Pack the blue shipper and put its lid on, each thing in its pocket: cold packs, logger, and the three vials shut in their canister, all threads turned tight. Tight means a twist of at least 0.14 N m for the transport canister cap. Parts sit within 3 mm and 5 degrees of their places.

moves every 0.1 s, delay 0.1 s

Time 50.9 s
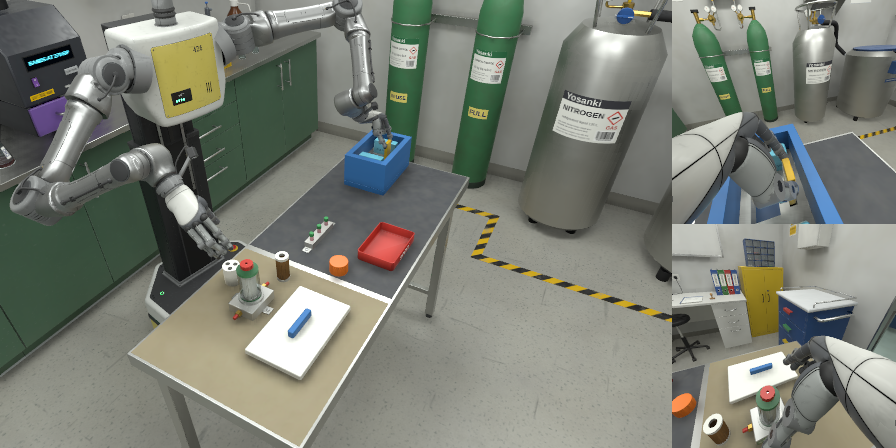C537 R432676470550585519535500406104t509490633i525612635m507613635r489613631e316665488 L548696633544587480457501410019t514476634i517430635m507451567r489454560e509596682

L499495500t501479495
L499495501t501479495
L499497501500501500500t501479495
Lt501479495
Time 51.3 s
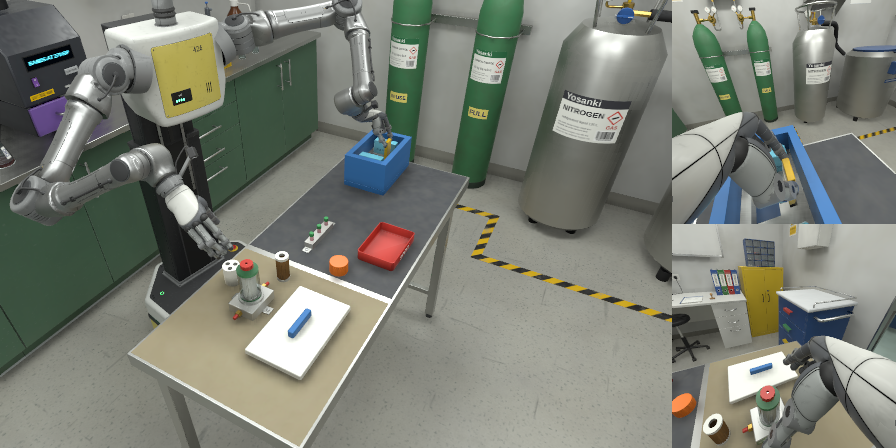C537 R432676470550585519535500406104t509490633i525612635m507613635r489613631e316665488 L548695633544587479457501410019t514476634i517429635m507451567r489454560e509595682

Lt501479495
Lt501479495
Lt501479495
Lt501478495
Lt501478495
L500500501499501500500t501479495
L500502501t501479495
L499504501t501479495
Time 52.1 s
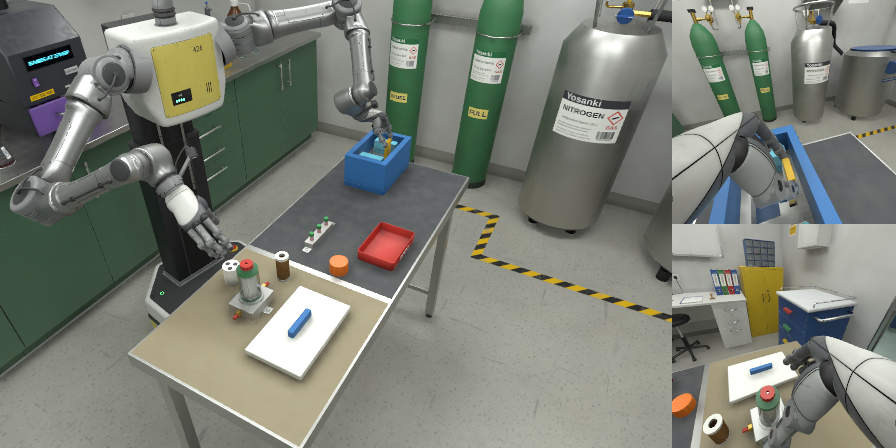C537 R432676470550585519535500406104t509490633i525612635m507613635r489613631e316665488 L548696633544587478455500410019t514476634i517429635m507451567r489454560e509596683

L499505501t501479495
L499505501t501479495
L499505501t501479495
L499505500t501479495
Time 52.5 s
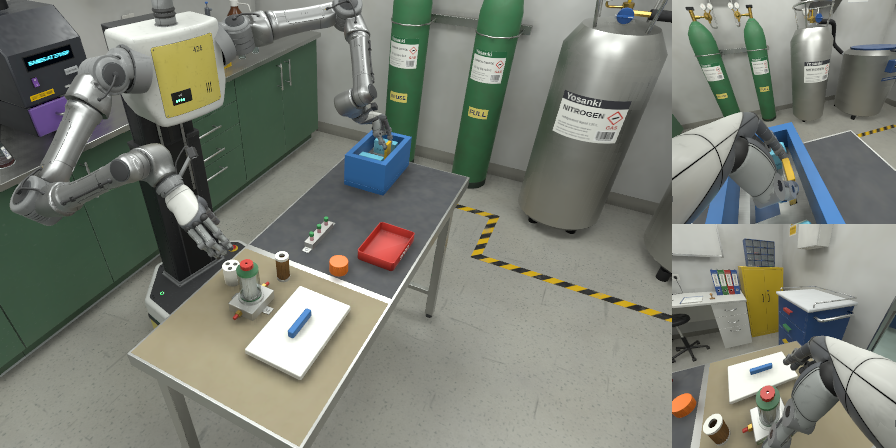C537 R432676470550585519535500406104t509490633i525612635m507613635r489613631e316665488 L548698633544587478455500411019t514476634i517429635m507451567r489454560e509597682

L499505500t501479495
L499505501t501479495
L499505501t501479495
L499505501t501479495
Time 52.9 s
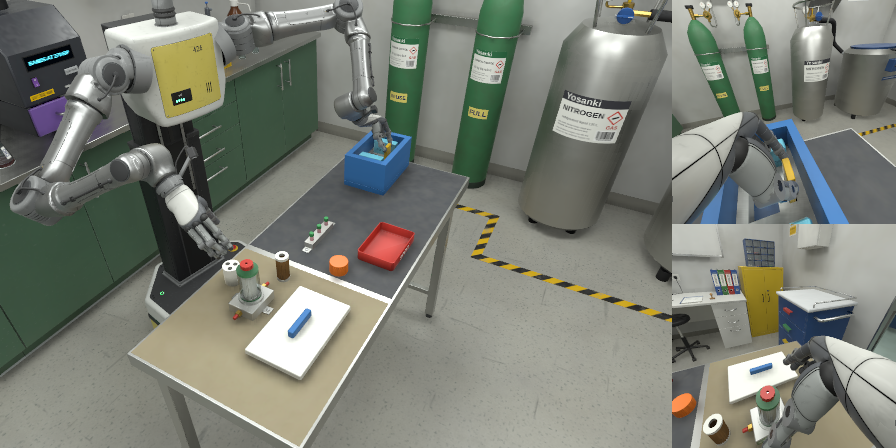C537 R432676470550585519535500406104t509490633i525612635m507613635r489613631e316665488 L548701633544587478455500411019t514476634i517429635m507451567r489454560e509599681

L499505501t501479495
L499505501t501479495
L500505500t501479495
L500505500t501479495
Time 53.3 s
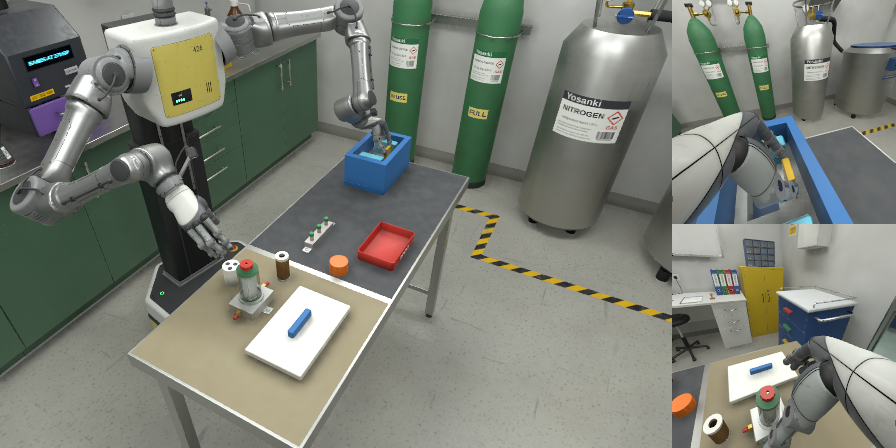C537 R432676470550585519535500406104t509490633i525612635m507613635r489613631e316665488 L548703633544587478455500410019t514476634i517429635m507451567r489454560e510600680

L499505501t501479495
L499504501t501479495
L499504501t501479495
L499505501t501479495
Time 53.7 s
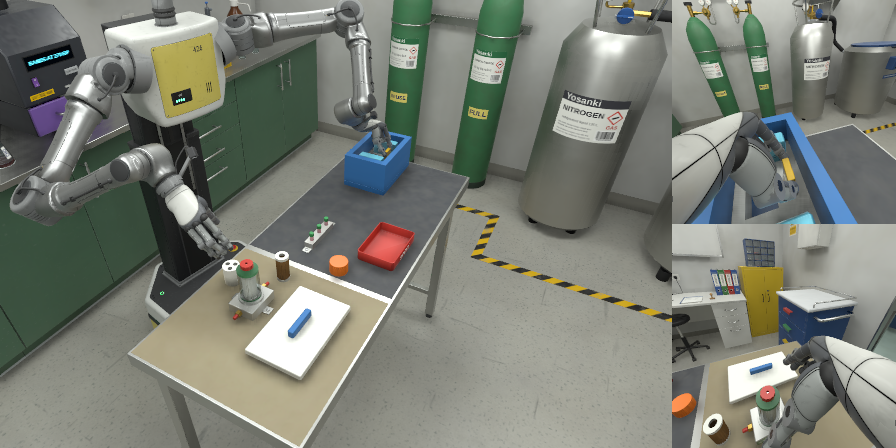C537 R432676470550585519535500406104t509490633i525612635m507613635r489613631e316665488 L548706633544587478455500411019t514476634i517429635m507451567r489454560e510602679

L499505501t501479495
L499505500t501479495
L499503500t501479495
Lt501479495
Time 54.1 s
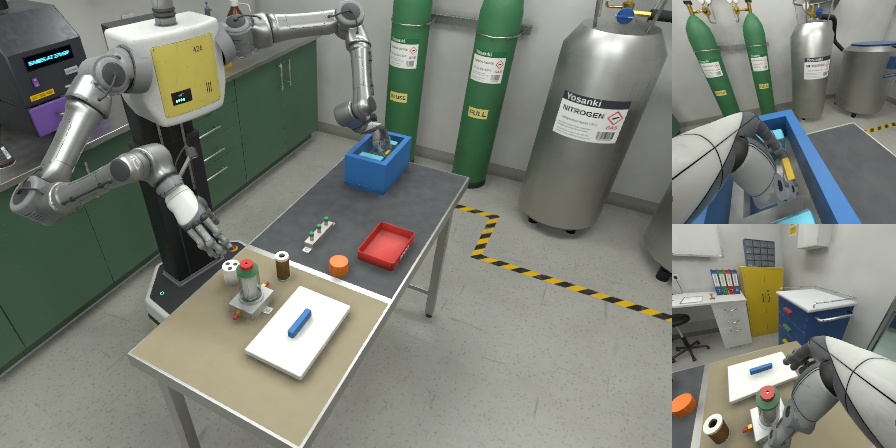C537 R432676470550585519535500406104t509490633i525612635m507613635r489613631e316665488 L548707633544587478456500410019t514475634i517429635m507451567r489454560e511603679

Lt501479495
Lt501479495
Lt501482496i502517495
Lt500492498i500507498
L499500501t500501500i500499500
hold
Lt500501500
Li500499500
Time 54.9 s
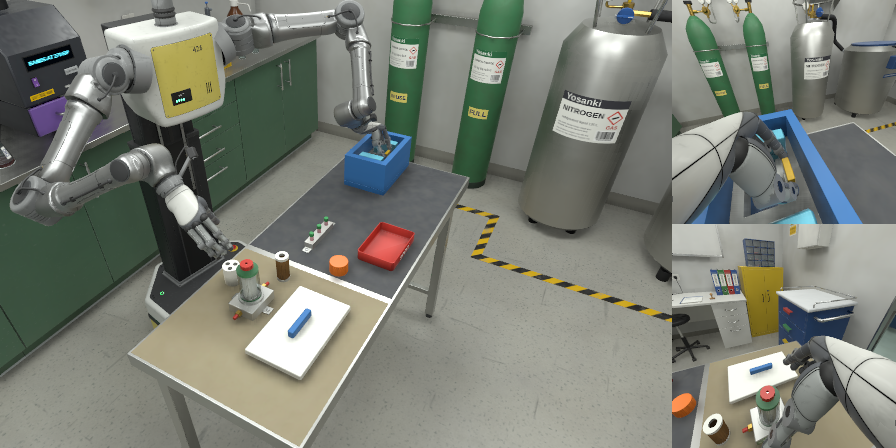C537 R432676470550585519535500406104t509490633i525612635m507613635r489613631e316665488 L548707633544587478455500410022t514477634i517427636m507451567r489454560e511603679

Lt500502500i500498500
Lt499505500i500493500m500501503r500501502
Lt499506500i500491500m500502507r500501506
Lt500503500m500502508r500503507
Lt500499500m500501507r500502507
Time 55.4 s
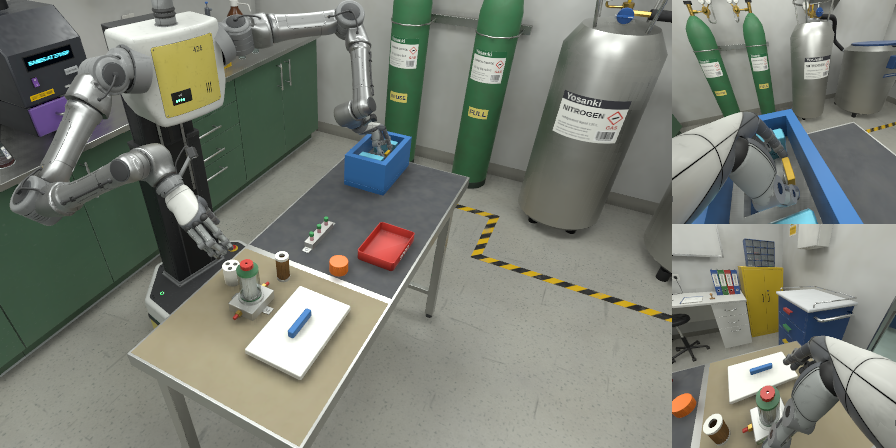C537 R432676470550585519535500406104t509490633i525612635m507613635r489613631e316665488 L548708633544587478455500410030t513483634i517419636m507453572r489455564e511603679

Lm500500506r500501505
Rr500498500
Rr499474500 Lr500500502
Ri501500500r499442481
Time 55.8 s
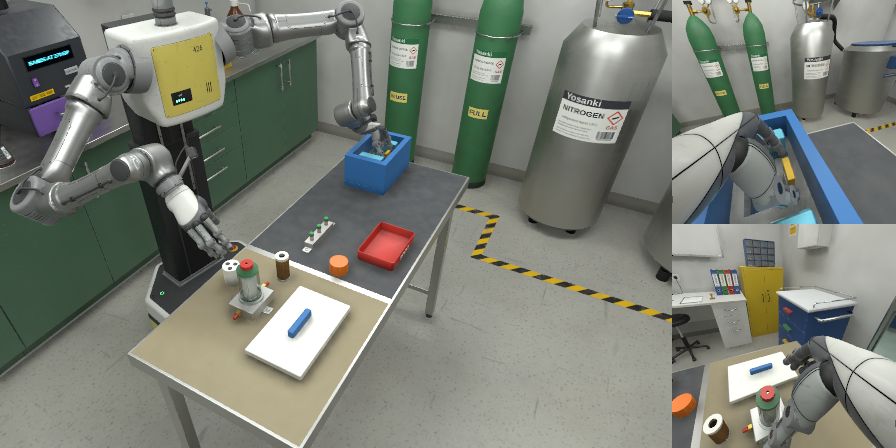C537 R432676470550585519535500406104t509490633i525612635m507613635r489611631e316665488 L548708633544587478455500410029t513481634i517417636m507454579r489457570e511603679

Rr500438454
Rr501463446
Rr502488465
hold
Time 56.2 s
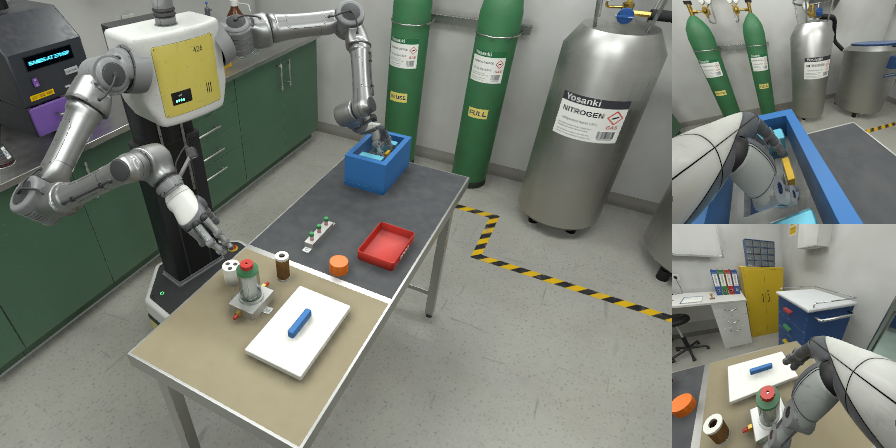C537 R432676470550585519535500406104t509490633i526612635m507613635r488544581e316665488 L548708633544587478455500410029t513481634i517417636m507453580r489457571e511603679

Rr501499493
R497500503500501499500t501504501i500497501m500498500 L500495500
R489503510501505495500t501507501i500494501m500494500 L500482500
R479508519503509490500t502510500i500491500m500491500 L498466500
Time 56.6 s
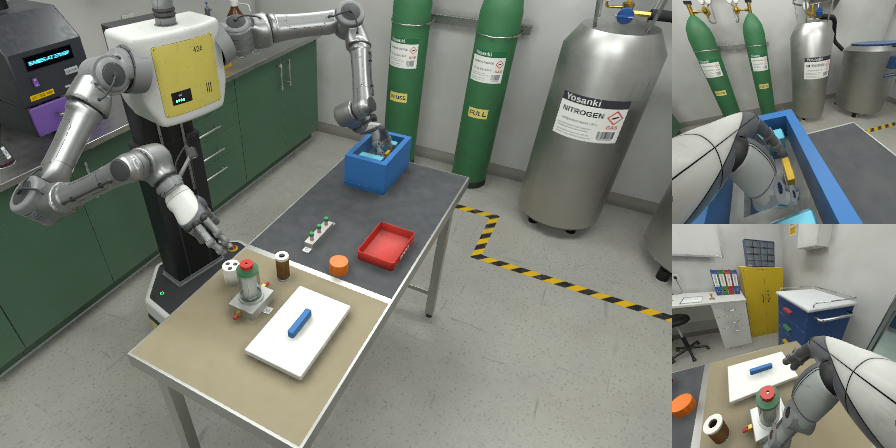C537 R432676470551584518534500406103t509492634i526611635m506612635r490543571e314667490 L548706633544587478455500411029t513481634i517417636m507453580r489457571e510601680

R469518527504514485500t502509500i500490500m500490500e462535547 L496449500500504499500e490469519
R464529532504517481500t500503500i500501500m500498500e457546569 L492441497500510499500e486465526
R465540531503518480500t501518501i499492501m500489500r500501498e459551589 L484445491499518499500e483469529
R470545528502518481500t500502500i500497499m500497500r500501500e469548601 L477458485499523499500i499501500
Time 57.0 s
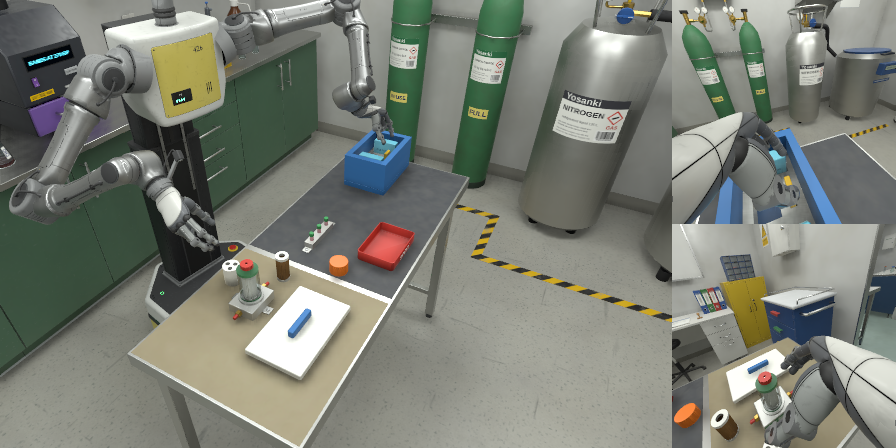C537 R420685481571569510514500401085t511502634i526603636m506603635r490543571e296683515 L546686632542587474447500415029t513481634i517417636m507453580r489457571e504588690

R480542521501514484500i500499499e492548608 L474476482499522499500
R488538515500511488500t499494499m500501500e516546614 L474489482499520499500
R491538510499510490500t500497500i500501500m500501500e529535607 L475496482498519499500
R494542509499510491500i500498500e530520591 L477497483498516499500
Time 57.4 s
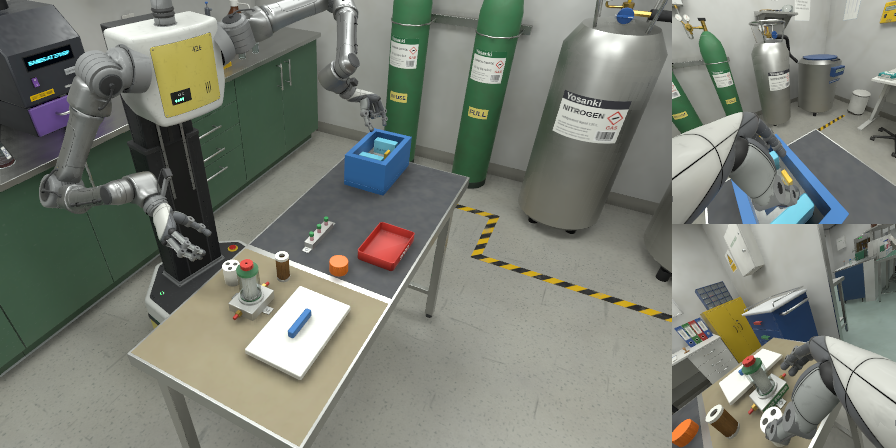C537 R413701488585553497496500400079t511505634i526601635m506598635r490544571e298700559 L535676624533586461424500435029t513481634i516418636m507453580r489457571e500584696

R497547508499509491500t500499500e528510571 L478499486499513499500
R503542505499507493500e525506545 L485499491499508499500
R508532501499505495500e522505524 L493500496
R513520498e522506510
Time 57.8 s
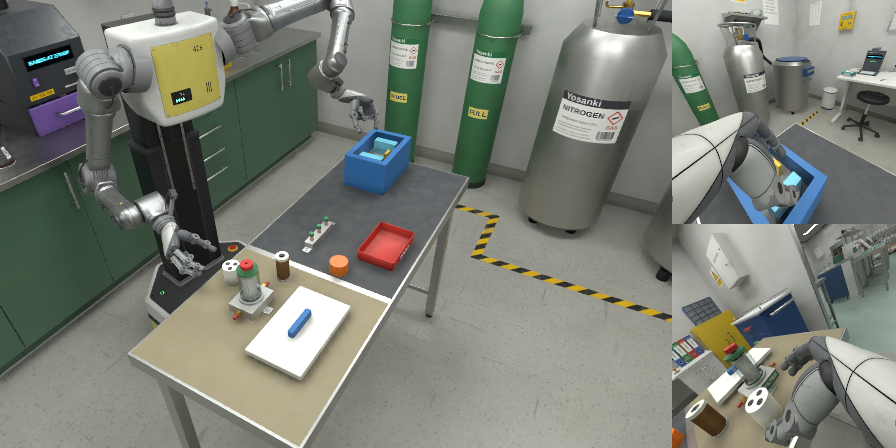C537 R413717490589543487485500401079t511504634i525599635m506599635r490544571e307703579 L528676619528585455414500448029t513481634i516418636m507453580r489457571e500584696

R515512497e523506504
R511506498
hold
L498498500500501500500
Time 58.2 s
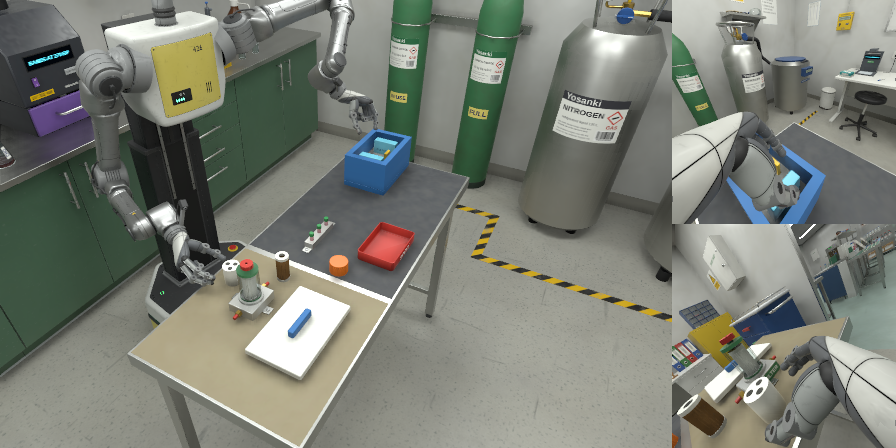C537 R419722489589542485484500401079t511503634i525599635m506599635r490544571e313705581 L528676618528585455414500448029t513481634i516418636m507453580r489457571e500584696

hold
L498499500500500500500
hold
hold
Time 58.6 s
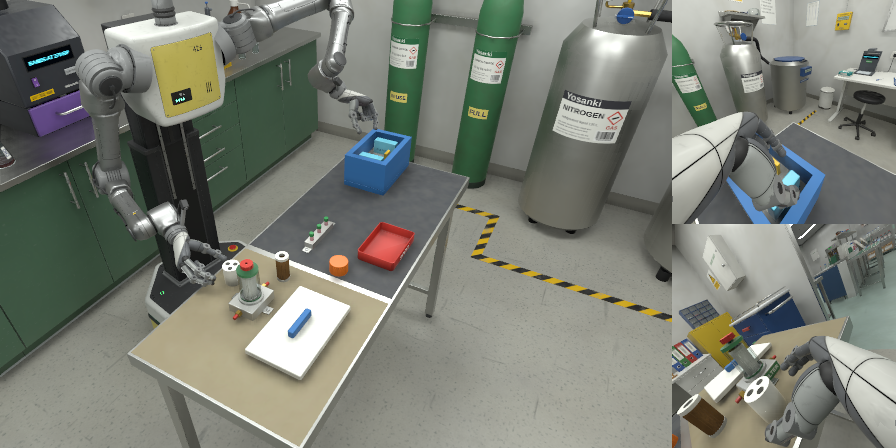C537 R418722489589542485484500401079t511503634i525599635m506599635r490544571e313705581 L528676618527585454414500449029t513481634i516418636m507453580r489457571e500584697

hold
hold
R497500498
hold
hold
